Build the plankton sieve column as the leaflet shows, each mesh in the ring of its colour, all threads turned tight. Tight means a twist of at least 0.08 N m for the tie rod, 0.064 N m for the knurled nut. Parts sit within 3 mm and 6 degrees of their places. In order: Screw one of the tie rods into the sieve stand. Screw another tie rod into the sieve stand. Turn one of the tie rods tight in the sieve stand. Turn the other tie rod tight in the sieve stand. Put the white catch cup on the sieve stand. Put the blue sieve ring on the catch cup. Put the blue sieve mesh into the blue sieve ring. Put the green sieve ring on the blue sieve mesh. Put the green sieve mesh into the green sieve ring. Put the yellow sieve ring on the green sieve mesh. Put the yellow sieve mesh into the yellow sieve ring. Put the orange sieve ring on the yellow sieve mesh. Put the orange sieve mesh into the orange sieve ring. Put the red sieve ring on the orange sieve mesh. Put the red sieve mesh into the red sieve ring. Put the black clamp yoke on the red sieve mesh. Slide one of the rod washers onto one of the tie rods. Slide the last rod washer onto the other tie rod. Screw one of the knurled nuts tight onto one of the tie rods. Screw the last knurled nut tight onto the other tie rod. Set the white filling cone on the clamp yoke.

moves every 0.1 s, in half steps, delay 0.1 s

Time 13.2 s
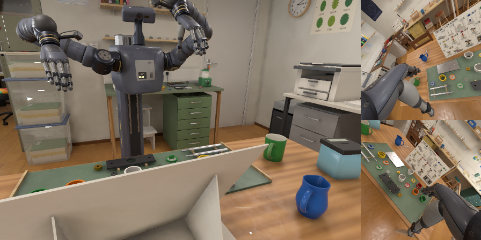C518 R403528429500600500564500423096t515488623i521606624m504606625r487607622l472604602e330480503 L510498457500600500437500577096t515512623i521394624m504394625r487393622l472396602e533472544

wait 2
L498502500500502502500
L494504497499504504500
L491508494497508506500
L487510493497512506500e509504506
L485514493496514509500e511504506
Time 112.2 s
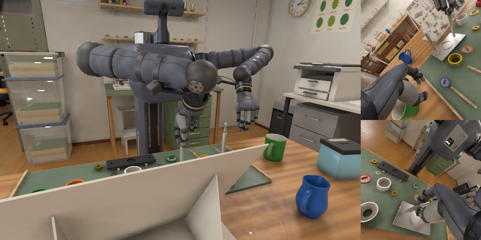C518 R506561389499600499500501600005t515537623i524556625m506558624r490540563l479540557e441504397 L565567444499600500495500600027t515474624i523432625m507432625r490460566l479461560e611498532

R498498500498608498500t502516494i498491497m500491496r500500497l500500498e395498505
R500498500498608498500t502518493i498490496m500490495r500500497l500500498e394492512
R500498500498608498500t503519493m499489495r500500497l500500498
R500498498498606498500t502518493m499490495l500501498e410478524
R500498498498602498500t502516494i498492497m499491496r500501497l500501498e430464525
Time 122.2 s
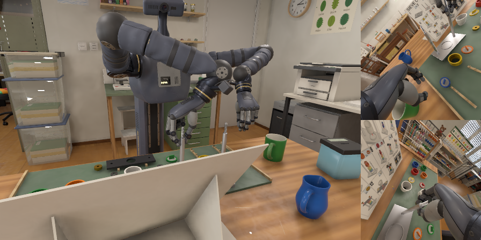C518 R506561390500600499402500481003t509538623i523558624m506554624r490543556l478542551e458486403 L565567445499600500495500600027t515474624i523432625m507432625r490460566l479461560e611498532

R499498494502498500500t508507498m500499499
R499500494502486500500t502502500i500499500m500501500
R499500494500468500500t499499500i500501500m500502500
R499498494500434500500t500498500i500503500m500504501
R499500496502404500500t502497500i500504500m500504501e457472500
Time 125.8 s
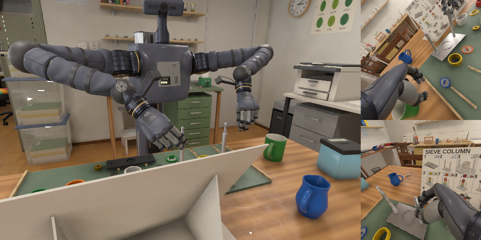C518 R505561388561575525539499408009t515532625i524556626m506555626r490540566l479539560e389505411 L565567444499600500495500600027t515474624i523432625m507432625r490460566l479461560e611498532

Rt503525490l501500497
Rm499489494r500500497
R500500500502500500500t504525490m500488494r500500497l501501497
Ri497486494
R499502504502518500500t504526490r500500497l500500498e502520498
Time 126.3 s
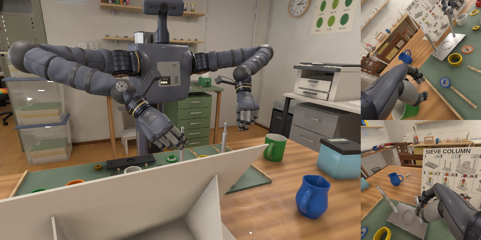C518 R505561388561575525539500408006t514534624i524555626m506555625r490540561l479540555e389505411 L565567444499600500495500600027t515474624i523432625m507432625r490460566l479461560e611498532

R499502508502546500500t504527489i496485494r500501497l500500498
R498500510502566500500t504529488i495485494m499486493l500500498
R502500509500576500500t505530486i494482492m498483490r500501498l500501498
R502500509498578500500t507531486
R504500509500578500500i495481491m497482490r500501499l500501499
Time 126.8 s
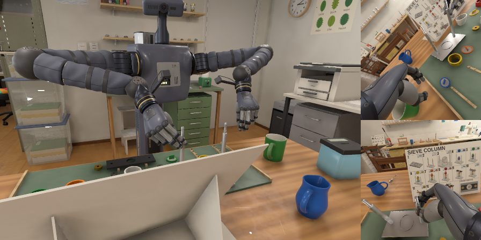C518 R505561389565576493488501401005t512536624i524556626m508557626r490541557l479540552e402510404 L565567445500600500495500600027t515474624i523432625m507432625r490460566l479461560e611498532

R505500507500564500500t509530486l500501499
R502502502498534500500
Rt513530487i499480491r499501499
R496504499
hold
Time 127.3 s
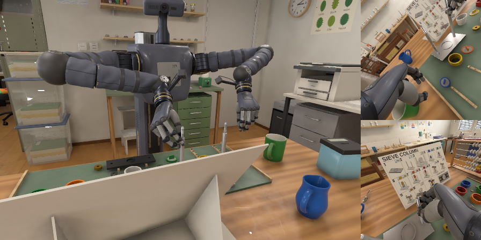C518 R505561390558575469454500411004t510537623i523556626m501556626r490542556l478541551e416511399 L565567445499600500495500600027t515474624i523432625m507432625r490460566l479461560e611498532

Rt504518494i493489496m503491495
Rt498502499i495499500m500501500
Rt497499500i497502500m499503501
Rt498498499i499502499m499504500
R500500498500500500500t500497500i500504500m499505501
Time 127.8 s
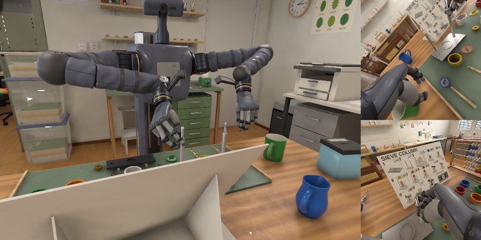C518 R505561390558575469453500412007t511534624i526557626m502556625r490543556l478542551e417511399 L565567445499600500495500600027t515474624i523432625m507432625r490460566l479461560e611498532

Rt501494500i499509500m500507500r500500502l500499501
Rt503494501i498507500m502505500r500499504l500499504
Rt504497500i499503499m504504499l500499503
Rt503500500m503502500r500498506l501499505
Rm502501500r500500504l501500503
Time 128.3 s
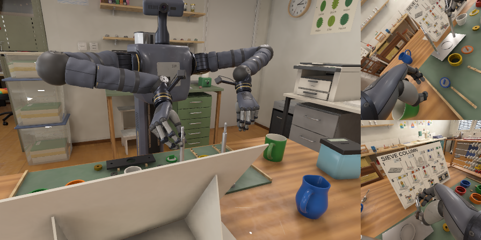C518 R505561389558575469453500412021t514528624i524565626m504564625r490542560l478540554e417511399 L565567444499600500495500600027t515474624i523432625m507432625r490460566l479461560e611498532

Rm501500500r500501503l500500503
Rm501500500r500500502l500500502
R500500498500486500500
R499500494500454500500
R496500491500430500500r500499501l501500501e386488546
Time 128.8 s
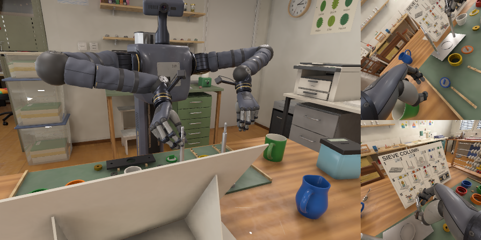C518 R506561389561576475462500408020t514529624i524564625m506564625r490541565l478540558e409511401 L565567444499600500495500600027t515474624i523432625m507432625r490460566l479461560e611498532

R494500491500424500500
R498500491500426498500l501499501
R501498492500432498500
R501498492500438498500e472478521
R499496494500460498500
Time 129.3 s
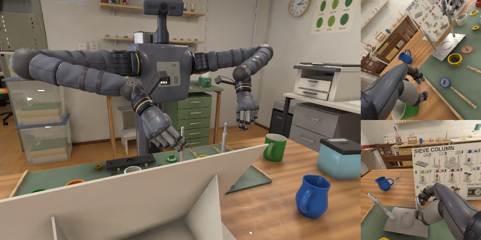C518 R505562389563576519528501404020t514529624i524564625m506564625r490540566l479539560e389508411 L565567444499600500495500600027t515474624i523432625m507432625r490460566l479461560e611497532

hold
R500498500
hold
hold
hold
Rt501504500i499495500m500495500
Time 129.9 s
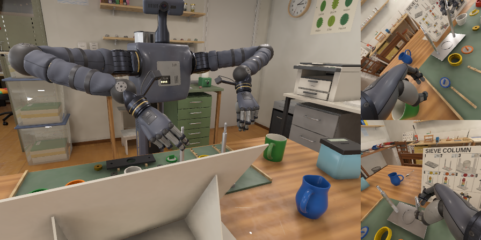C518 R505561388561575526539501408020t514529624i524564625m506564625r490540566l479539560e389507411 L565567444499600500495500600027t515474624i523432625m507432625r490460566l479461560e611497532

hold
Ri500495500m500495500
Rt500503501i500495500m500495500
Rt500501500i500495500m500495500
Rt500498500i500494500m500495500
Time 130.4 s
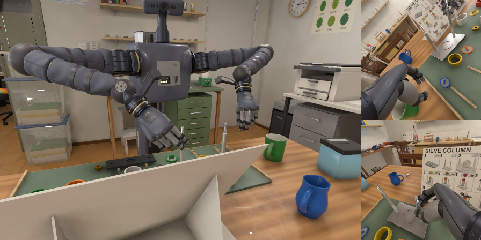C518 R505561388561575526539501408010t515533625i524557626m506557626r490540566l479539560e389507411 L565567444499600500495500600027t515474624i523432625m507432625r490460566l479461560e611497532

Rt501510497i499495498m500496498l500500499
Rt502523492i498491496m500492495r500500497l500500498
Rt504533486i497486493m499487492l501500497
Rm499486492r500500497
Rt504531486i496485493m499485492r500500497l501501497
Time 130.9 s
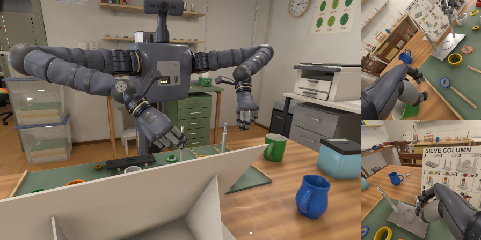C518 R505561389560575526539501408006t515535624i525555625m506556625r490540563l479539557e389507411 L565567445499600500495500600027t515474624i523432625m507432625r490460566l479461560e611497532

R500500498498500500500
R500500502498510500500r500500497l500500498
R499502506500536500500r500501497l500500498
R499502506500558500500
R499502508500570500500i497484493m498484491r500501498l500501498
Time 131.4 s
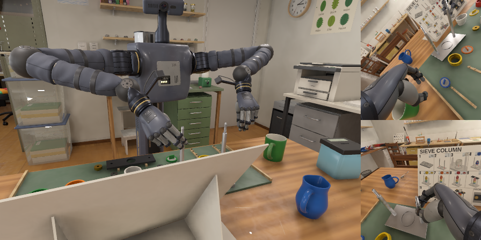C518 R505561389565576510515500401005t513536623i524556625m507557626r490540559l479540553e391509410 L565567445499600500495500600027t515474624i523432625m507432625r490460566l479461560e611497532

R501502506500576498500
R503502507500580498500t508528487m500482490r500501498
R503502505498574500500e623510450
R502500502498546500500t510526488i494483492r500501499l500501499
hold
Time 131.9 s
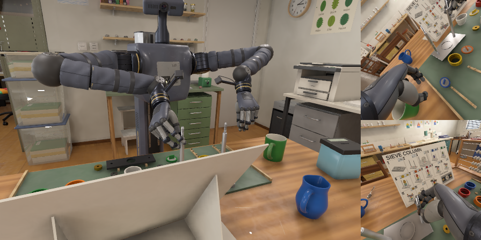C518 R505561390559575470455500411002t511540622i527556626m504558626r490542556l478541552e416513399 L565567445499600500495500600027t515474624i523432625m507432625r490460566l479461560e611498532

R499500496500504500500t511524490i492481491m500480488r499502499l500501499
hold
R501498494t508518493i492485493m499484492r500501500
R503496494t502507498i495495498m498494497r500499500
Rt499500500i499501500m499501500
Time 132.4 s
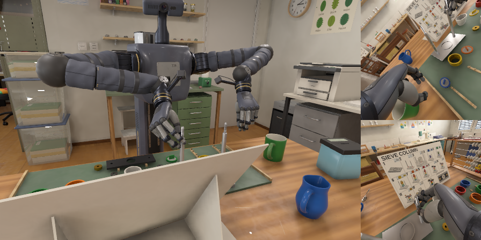C518 R505561390558575469454500411003t510539622i527556626m505558626r490543556l478542551e416513399 L565567445499600500495500600027t515474624i523432625m507432625r490460566l479461560e611498532

Rt500499500i501502500m500503500r500499500
R499498496t501498499i501503499m499504500
R489498502t501497499i501504499m499505500
R476496510t504487501i499513500m500511500r500499502l500499501
R458504517503498507500t504477502i498518500m501518499r500499506l501498505
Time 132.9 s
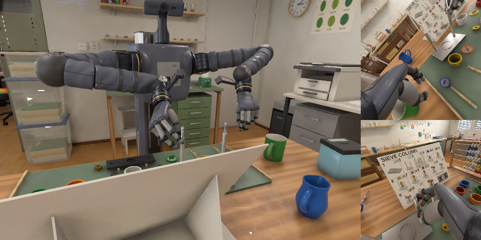C518 R503560390558575469453500412013t511534622i529561625m505563626r490542556l478542551e415513399 L565567444499600500495500600027t515474624i523432625m507432625r490460566l479461560e611498532

R446516516508496514500t503473502i497522500m501522499r500499505l500499504
R445526512510492520500t502483501i497517500l501499506
R450532507515490529500r500500502
R452534505516488534500i498504500r500500502l501499503
R455534504514488533500i499501500r500500502e478488510 Le500502500
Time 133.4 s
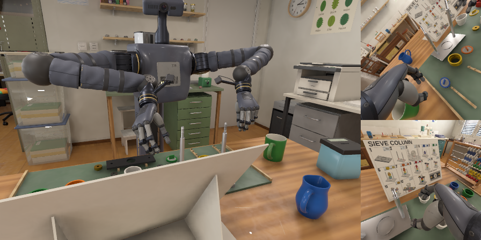C518 R487568394542589482460500408065t515507624i524587625m506587625r490541563l479539558e402512404 L565567444499600500495500600027t515474624i523432625m507432625r490460566l479461560e611498532

R455536504514490533500r500500502l500500501
R454536506514490533500r500500502
R454536506512488535500r500500502
R454536506512490535500
R460532505511492530500
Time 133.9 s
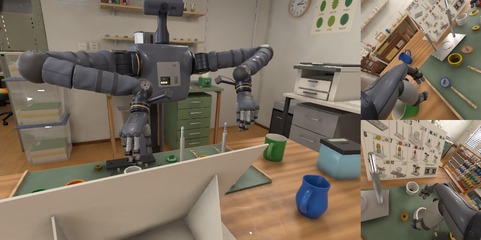C518 R473578396512599496470500405066t515507624i524587625m506587625r490540566l479539559e399511405 L565567444499600500495500600027t515474624i523432625m507432625r490460566l479461560e611498532

R467530504507492526500
R473526503503494515500
R481522503501498504500
R489518504
R496514501
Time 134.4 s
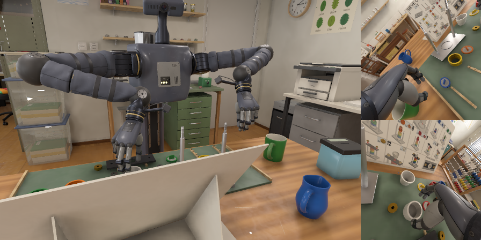C518 R466585397500600500474500403066t515507624i524587625m506587625r490540566l479539559e397513406 L565567444499600500495500600027t515474624i523432625m507432625r490460566l479461560e611498532

hold
hold
hold
R502514502
R502528502e515508495
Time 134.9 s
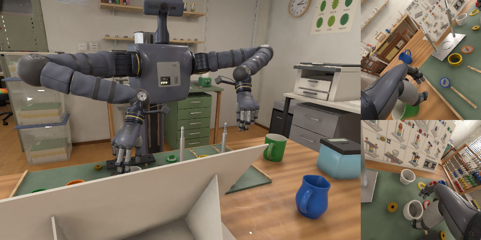C518 R466587397500600500474500403066t515507624i524587625m506587625r490540566l479539559e398514406 L565567445499600500495500600027t515474624i523432625m507432625r490460566l479461560e611498532

R502530502e518504493
R502524502e513504494
R500512500e508508500
hold
hold
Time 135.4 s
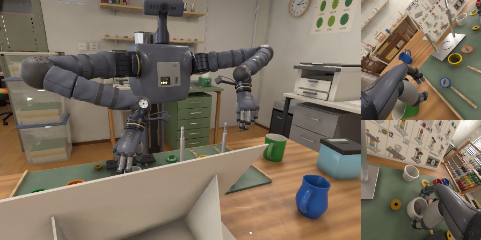C518 R467593397500600500474500403066t515507624i524587625m506587625r490540566l479539559e400515405 L565567444499600500495500600027t515474624i523432625m507432625r490460566l479461560e611498532

hold
R500502500t500505500i500495500m500496500
Rm500495500
Rt500505500i500495500m500495500
Rt500504500i500495500m500495500
Rt500504500m500496500
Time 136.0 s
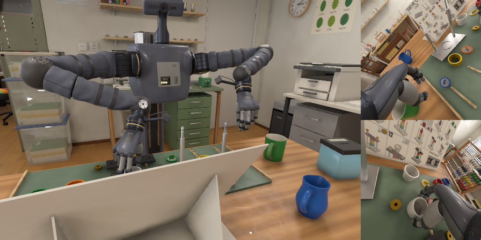C518 R467593397500600500474500403054t515512624i524581625m506581625r490540566l479539559e400515405 L565567444499600500495500600027t515474624i523432625m507432625r490460566l479461560e611498532

Ri500498500m500498500
Rt501515498i499493499m500494498r500500498l500500499
R500498500t502527495i499488498m500488497r500500497l501500497
R502486502t502528494i499487498m500487497r500500497
R507470503500496502500t501525495i499487498m500487497r500500497l501501497
R530456512500486502500t501520497i499489499m500489498r500500497
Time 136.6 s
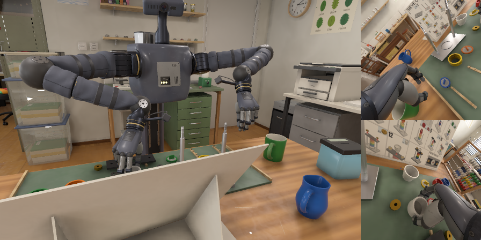C518 R467592397500600500474500403049t515515624i524579625m506579625r490540563l479539557e400515405 L565567444499600500495500600027t515474624i523432625m507432625r490460566l479461560e611498532

R559452521500476500500t501516498i499491500m500491499r500500497l500500498
R582464530500470500500t501512498i499494499m500494499r500500497l500500498e564484471
R595478534500470500500t501509499i499495499m500495499l500500498e588484468
R603492538500470500500t501507499i499497499m500496499r500501498l500501498e597494470
R603498538500470500500t500506500i500497500m500497500e602502479
